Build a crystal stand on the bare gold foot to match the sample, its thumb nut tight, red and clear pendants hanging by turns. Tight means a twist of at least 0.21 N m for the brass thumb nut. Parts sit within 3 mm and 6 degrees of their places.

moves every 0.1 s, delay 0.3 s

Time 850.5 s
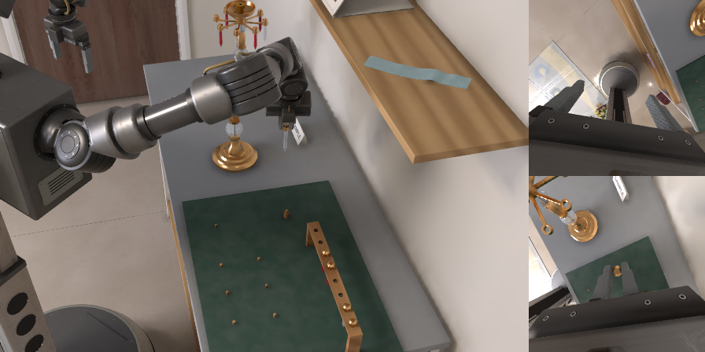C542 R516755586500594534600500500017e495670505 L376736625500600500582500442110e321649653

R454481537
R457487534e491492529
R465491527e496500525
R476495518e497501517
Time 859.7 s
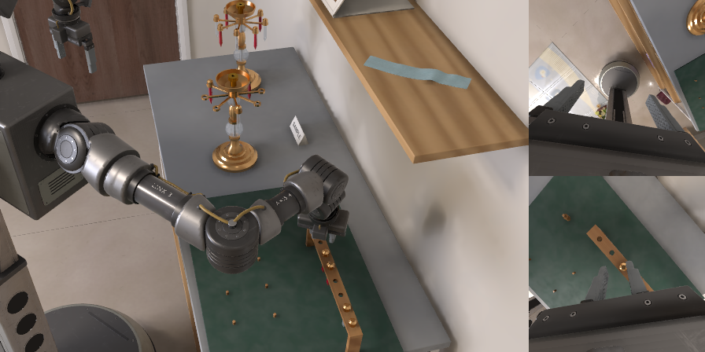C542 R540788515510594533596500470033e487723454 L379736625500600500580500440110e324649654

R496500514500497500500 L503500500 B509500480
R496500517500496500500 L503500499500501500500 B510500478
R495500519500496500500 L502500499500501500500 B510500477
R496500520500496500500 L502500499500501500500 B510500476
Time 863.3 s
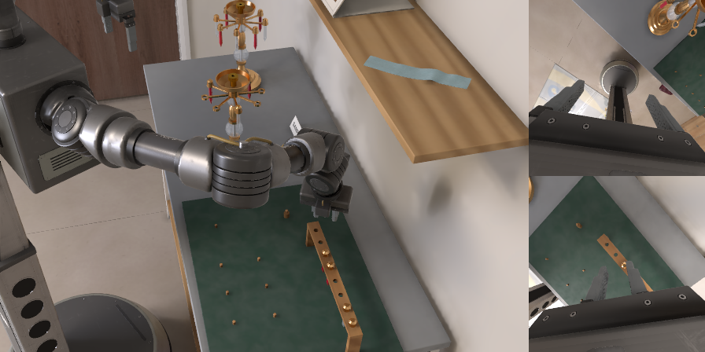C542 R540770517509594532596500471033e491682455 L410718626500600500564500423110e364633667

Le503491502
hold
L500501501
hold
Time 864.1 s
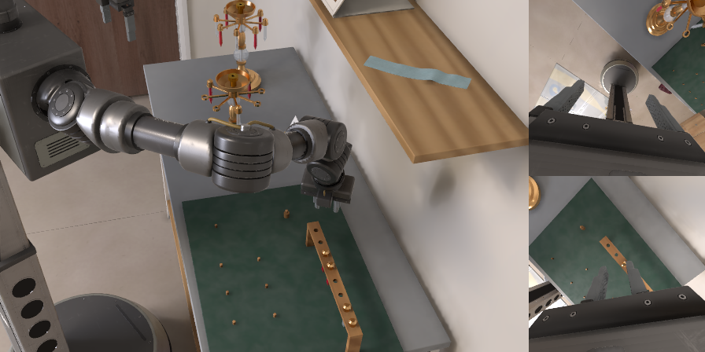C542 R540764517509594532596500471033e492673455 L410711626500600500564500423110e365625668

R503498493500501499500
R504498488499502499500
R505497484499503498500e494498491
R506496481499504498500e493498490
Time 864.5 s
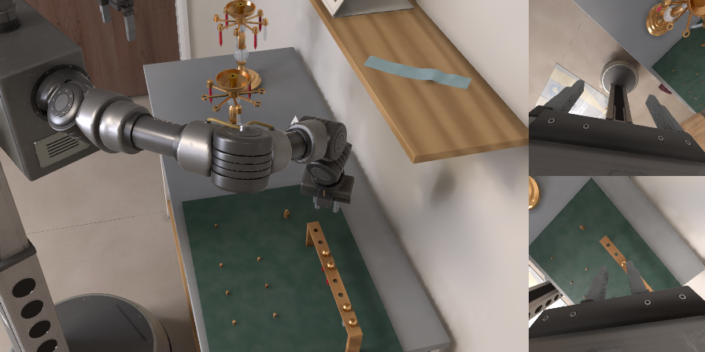C542 R540763516509594532596500471033e492673455 L410711626500600500564500423110e364625668

R507497477499504498500e491499487
R507498475499505498500e491501487
R506500472499505498500e489504484
R505501472499505498500e489507484
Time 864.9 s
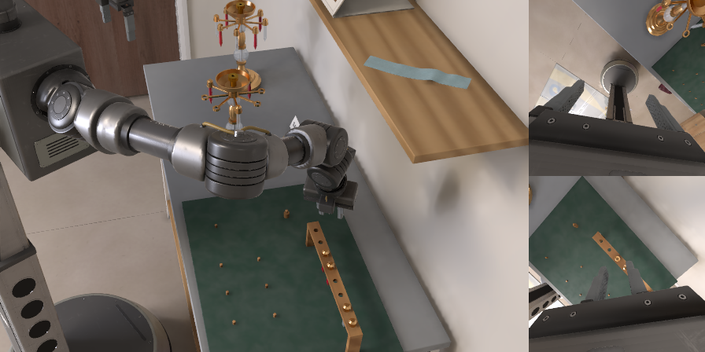C542 R543762508514594531594497467033e489673450 L409711626500600500564500423110e364625668

R503504472499505499500e489510484
R502506474500506499500e490512486
R499509477500505500500e490515486
R498512480500504500500e491517488
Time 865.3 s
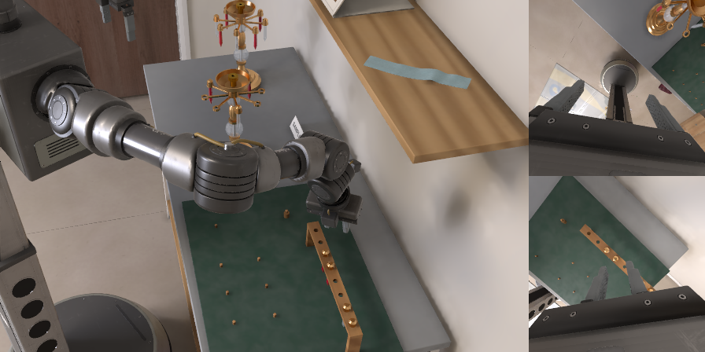C542 R545762497518594529591494460033e484676444 L410711626500600500564500423110e364625668

R497515485501503501500e492518489
R495517491501502501500e493520493
R494518496501501501500e497522495
R494518502501500502500e498524498 Le499500499
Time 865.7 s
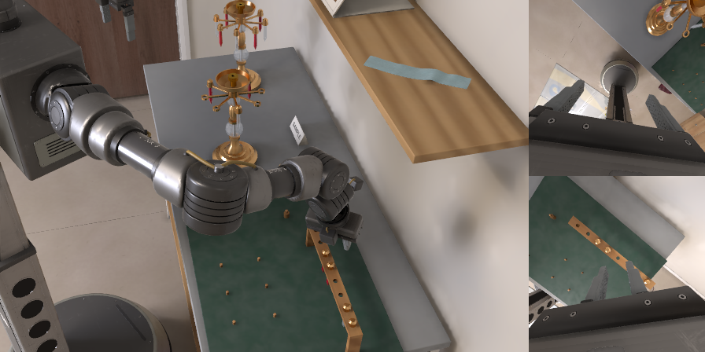C542 R544766489520594528589495455033e481681440 L410711626500600500564500423110e365624668

R494520506501499502500e500524501
R495519512501498502500e504525505
R496515516501496502500e506520508
R496515519501496502500e507519510
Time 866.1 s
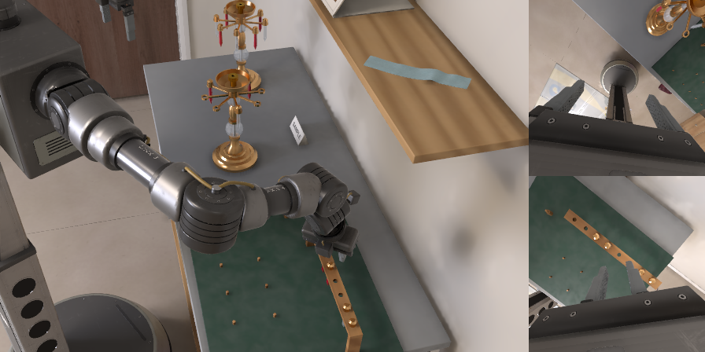C542 R542774489518594530589498454033e479689438 L409711626500600500564500423110e365624668

R497513521501495501500e508515511
R498510522500495500500e508515512
R499507522500495500500e509513513
R499505521500495500500e509511513
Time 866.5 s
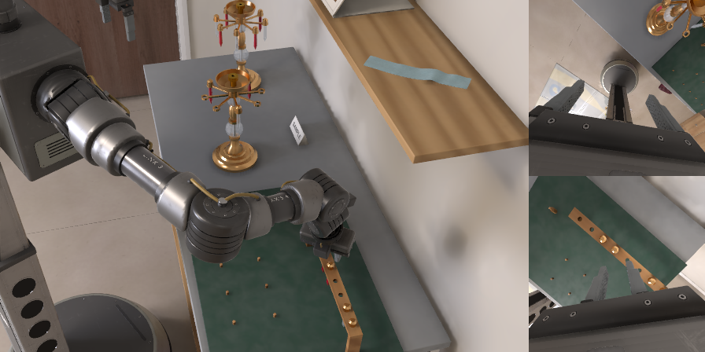C542 R540781496513594532591501459033e482699441 L410711626500600500564500423110e364624668

R500503519500495500500e508508512
R500502517500495500500e509505512
R500502515499496500500e508503511
R501500511499497499500e506501508
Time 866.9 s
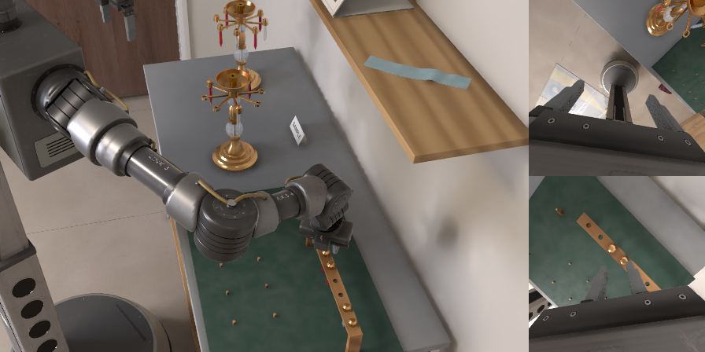C542 R541783504511594533594501465033e484703445 L410711626500600500564500423110e365624668

R501500508
R500500505500498500500
hold
hold
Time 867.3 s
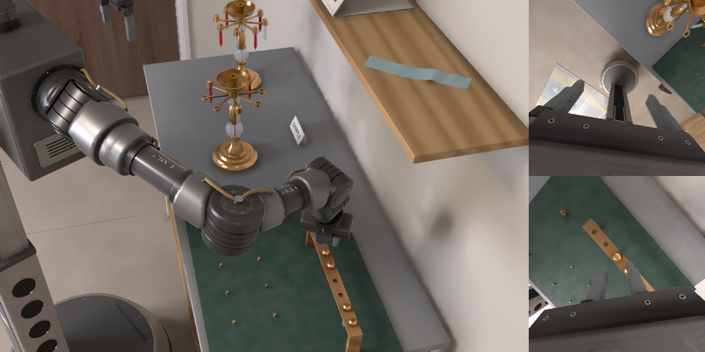C542 R541784509510594533595500470033e487705449 L410711626500600500564500423110e364624668

hold
R500509502
R501518504
R501525506
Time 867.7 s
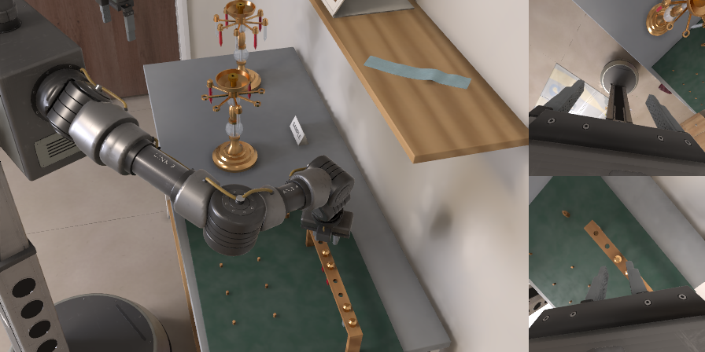C542 R541784510509594533596500472033e488705450 L410711626500600500564500423110e364624668

R502526506500501499500
R501523506
R500518505
R501514505
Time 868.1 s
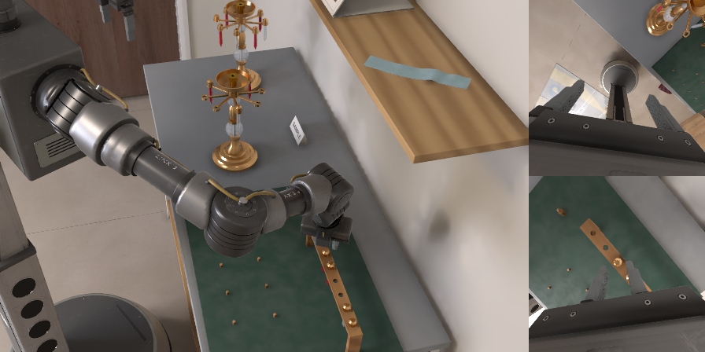C542 R541791512509594533596500472033e489708452 L409711626500600500564500423110e364624668

R501513504
R501508503
hold
hold
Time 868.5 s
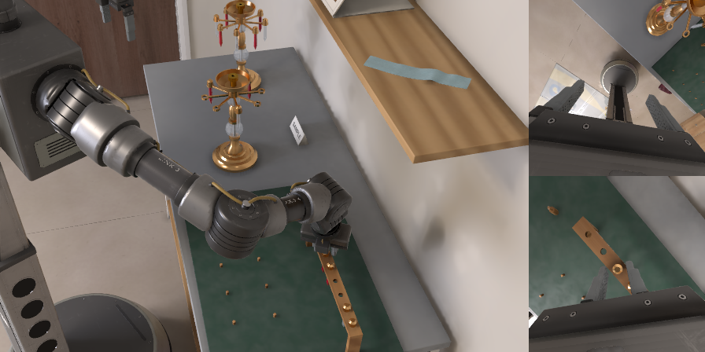C542 R542799514510594533596500471033e489714456 L409711626500600500564500423110e364624668

R499499500500500500467
hold
hold
hold
hold
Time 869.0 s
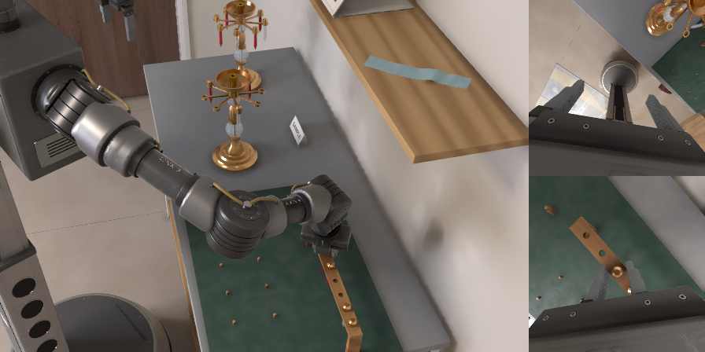C542 R542800514510594533596500471026e489714456 L410711626500600500564500423110e364624668

hold
R500489500
R500476500
R500462500
R499456501
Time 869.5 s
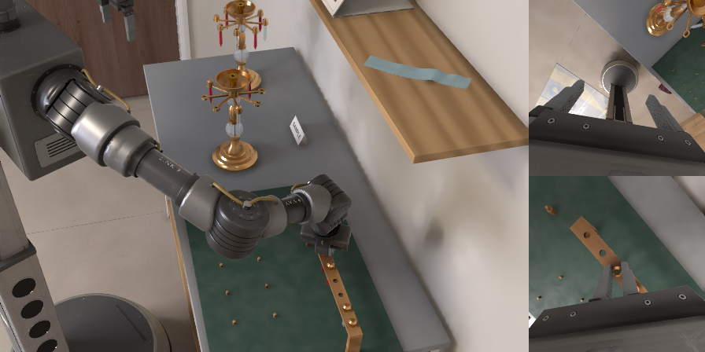C542 R542800514510594533596500471017e489714456 L410711626500600500564500423110e364624668

R499458502
R498464506
R493472516500502501500
R488476528500504500500
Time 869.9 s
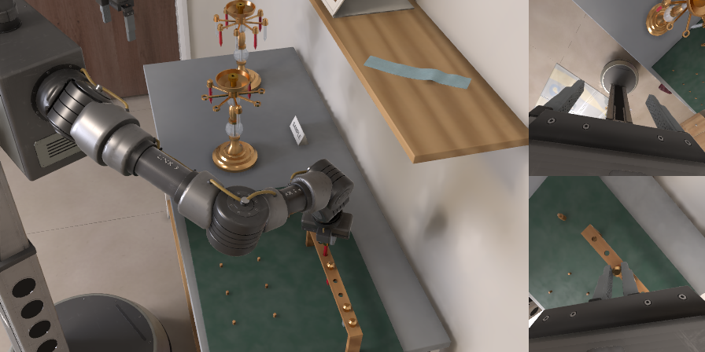C542 R542785514511594532596499471017e489707453 L410711626500600500564500423110e364624668

R481481542500505500500e509501515
R476484552500506500500e514498523
R471485556500506500500e517493528
R469485554500506501500e518488531
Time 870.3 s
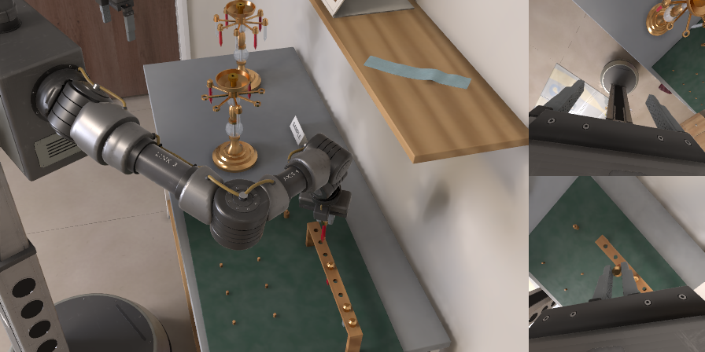C542 R539774522512594532594499467017e492705456 L410711626500600500564500423110e365624668

R466484552500505501500e518484534
R464483550500504500500e518479537
R462482548500503500500e517474539
R461480547e516468545
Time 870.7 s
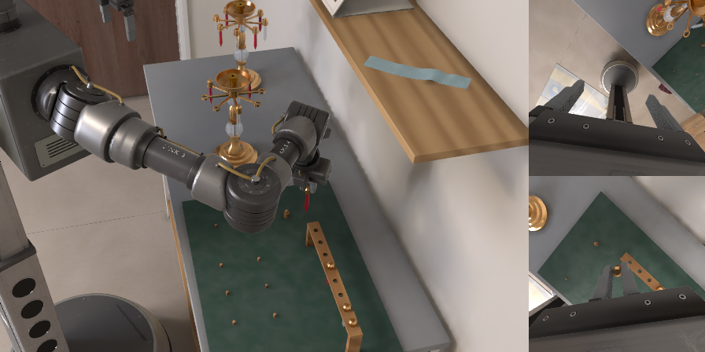C542 R529768541514594531592499460017e497703464 L410711626500600500564500423110e364625668

R461479546500501501500e514464549
R461478546500501501500e510459553 Le501500501
R460477546500501500500e506460556
R461478544500501500500e500461559
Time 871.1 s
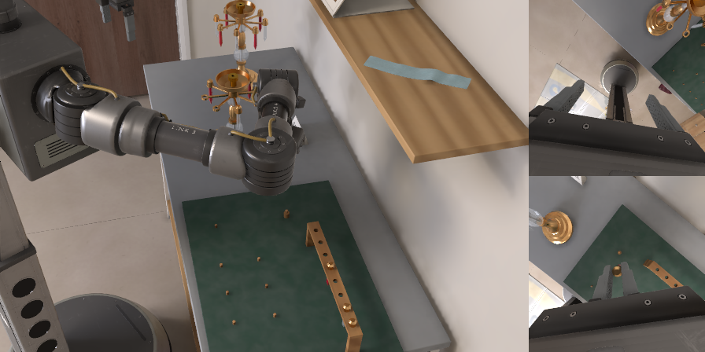C542 R515761561516594531590499456017e504693480 L410711626500600500564500423110e364624668

R460479545e496466559
R460479546e490464561
R460482546e485469562
R461483547e482475560
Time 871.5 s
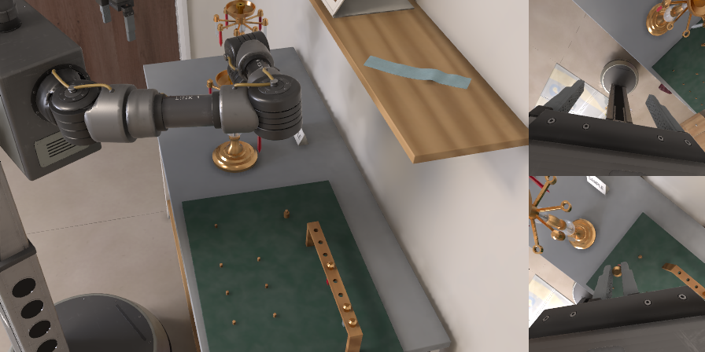C542 R499753580516594531589499455017e507677502 L410711626500600500564500423110e365625668

R462486547e480484557
R465488544e478487552
R471491535e478485542
R479493524e481484529
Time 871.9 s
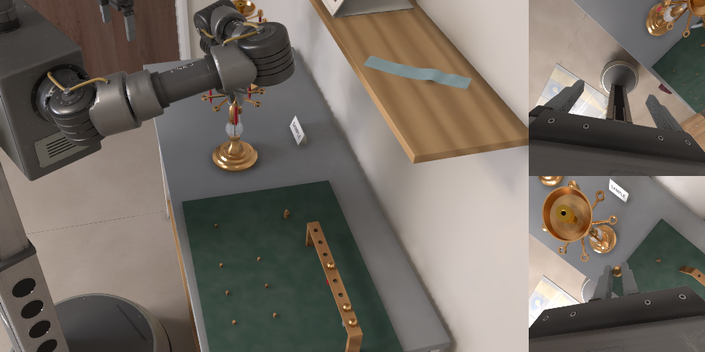C542 R484745599516594530589500455017e502664527 L410711626500600500564500423110e365624668

R489496512e489489514
R496498504e495495505
hold
hold
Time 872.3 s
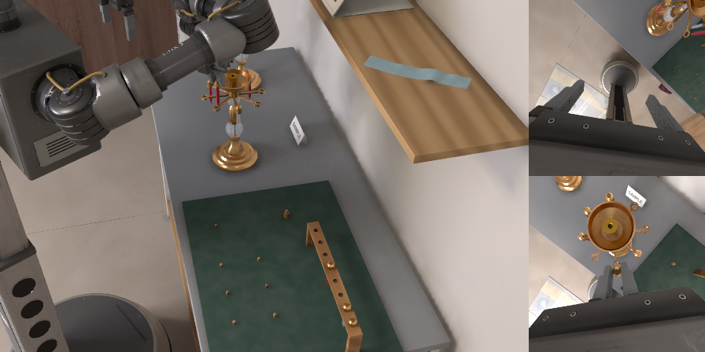C542 R472741614516594530589500455017e494658545 L409711627500600500564500423110e365624668

hold
hold
hold
hold
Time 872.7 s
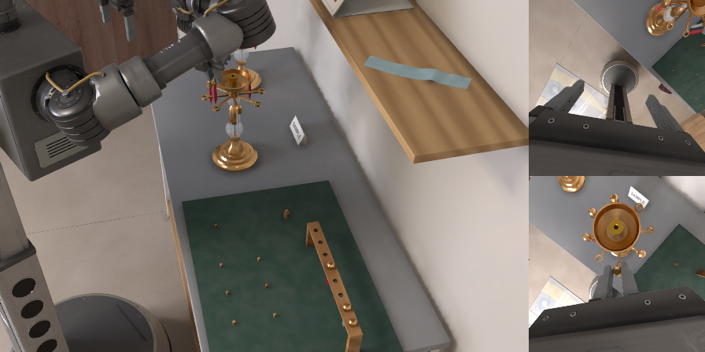C542 R471741615516594531589500455017e493657546 L410711626500600500564500423110e364625668

hold
hold
hold
R501506501
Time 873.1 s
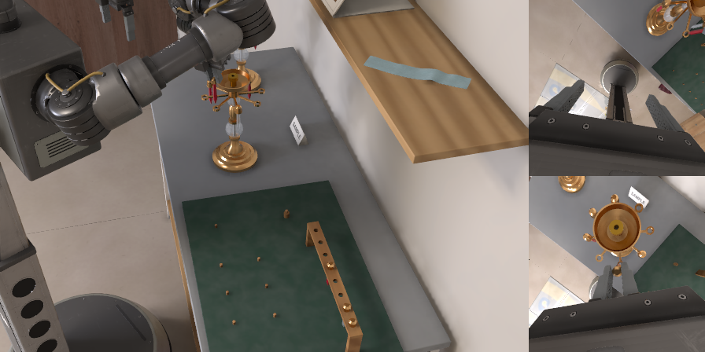C542 R471741615516594531589500455017e493657546 L409711626500600500564500423110e364625668

R502512501
R501516500
R501516500
R500510500
R500504500
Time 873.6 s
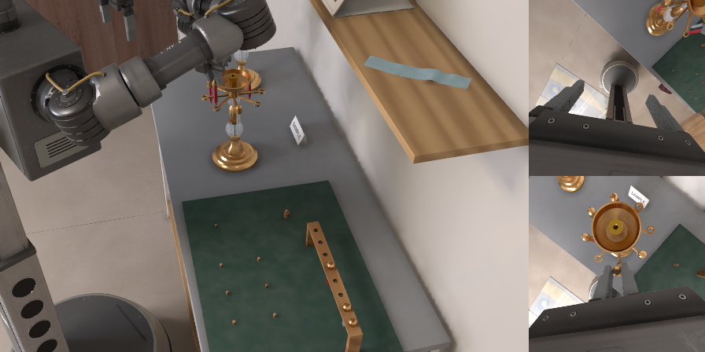C542 R472743615515594531589500455017e494659547 L409711626500600500564500423110e364625668

hold
hold
R500500500
hold
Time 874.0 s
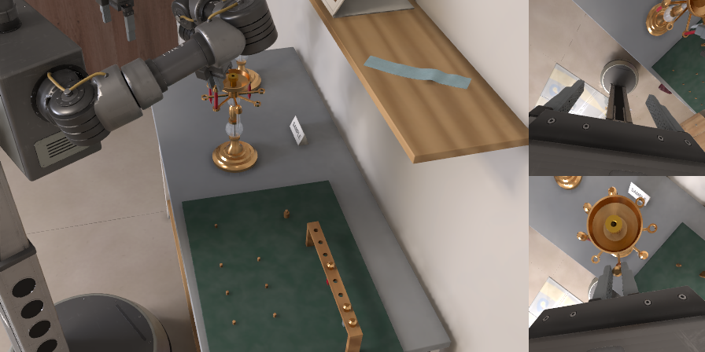C542 R472747615515594530589500455017e494662547 L410711626500600500564500423110e364625668

hold
R500511500
R500522500
R500529500
R500527500
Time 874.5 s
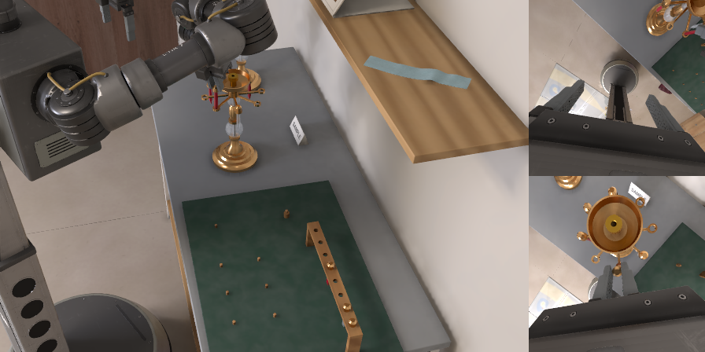C542 R472748615515594531589500455017e494662547 L410711626500600500564500423110e364625668

R500522500
R499516500
R499508500
hold
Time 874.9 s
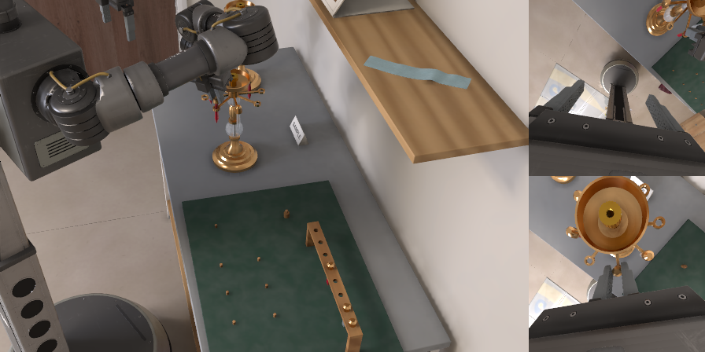C542 R472758615515594530589500455017e495669549 L410711626500600500564500423110e364625668

hold
R500501500500500500513
hold
hold
hold
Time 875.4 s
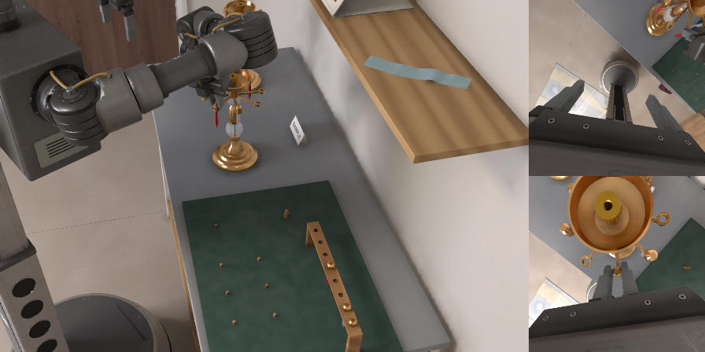C542 R472761615516594531589500455017e496672550 L409711626500600500564500423110e364625668

hold
R500499500
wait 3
R498490496
R497480492500501500500
R500474485500503500500e501475488
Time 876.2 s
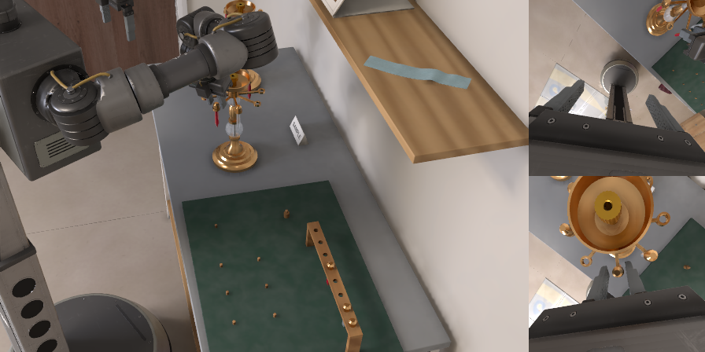C542 R472761615516594531589500455030e496673550 L409711626500600500564500423110e364625668

R505477477500506500500
R514485465500511500500
R522494455499516500500
R530502447499519500500
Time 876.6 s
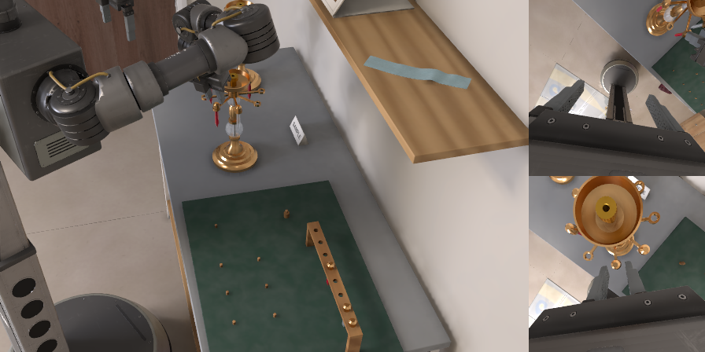C542 R472754611517594531588500453030e496667547 L410711627500600500564500423110e364625668

R533508445500521500500e514500459
R534512445500522500500e511494458
R534515445499523500500e509498460
R534516446499523500500e510507457
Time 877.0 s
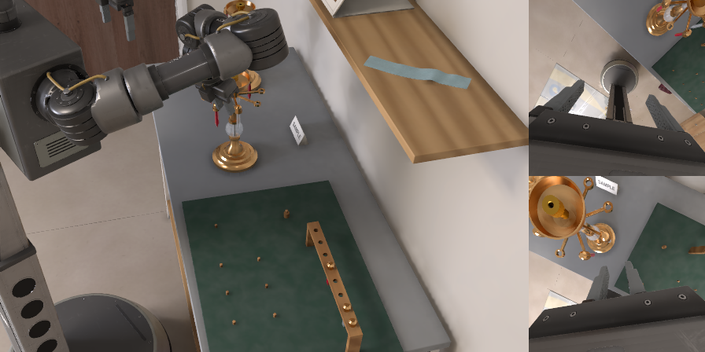C542 R480752592523594526575500434030e500663535 L410711626500600500564500423110e364625668

R534518446499522500500e510514454
R535519446499522501500e507515453
R535519447499523501500
R535520446499523501500
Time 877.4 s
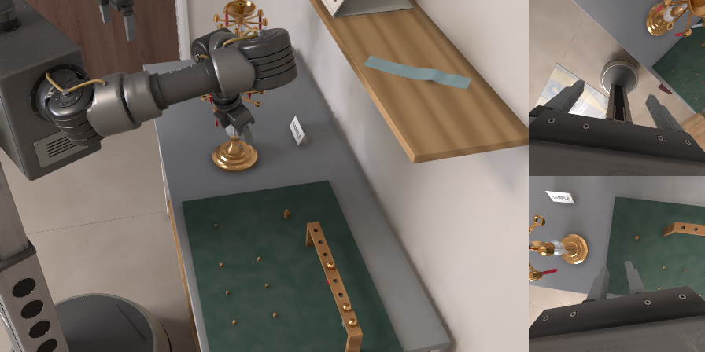C542 R494758570529594518551500414030e504664517 L409711627500600500564500423110e364625668

R533521448499523502500
R533522448499523503500
R533523449500524504500e494516457
R533524450500524504500
